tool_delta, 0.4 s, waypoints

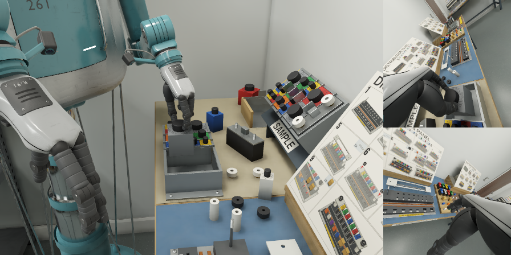R -147 240 301, 0 100 0, 77 0 -64, 96, tips 15 -12 123, 21 106 124, 4 106 125. L -32 355 709, 0 100 1, -59 0 81, 17, tips 15 -25 124, 15 -69 125, 7 -44 63. Base. Camera 512, 0 46 89, 100 1 0

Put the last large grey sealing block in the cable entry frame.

R501500500 L502500506500501500485t502476493i503522493m500500500 B500500500
